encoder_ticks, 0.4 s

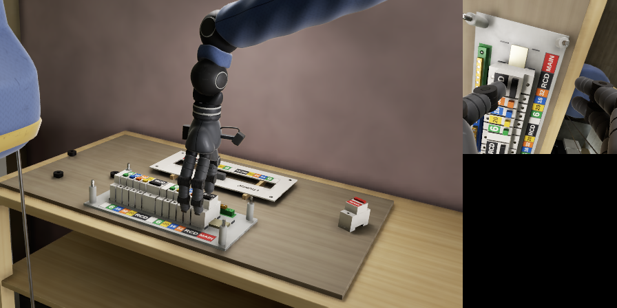R joints 97 62 -124 135 -68 -16 -27, 473 -342 111, -1 0 -100, -100 -9 1, 93, tips 0 -58 177, 15 57 178, -15 57 179. Torso joints 865. Base. Camera -533 -772 598, 89 32 -33, 37 -93 8
3151,2753,641,3582,1278,1861,1746,93,0,-58,177,15,57,178,-15,57,179,865,0,0,2048

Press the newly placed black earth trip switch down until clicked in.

3134,2752,638,3576,1288,1846,1738,93,0,-59,177,15,57,178,-15,58,179,865,0,0,2048
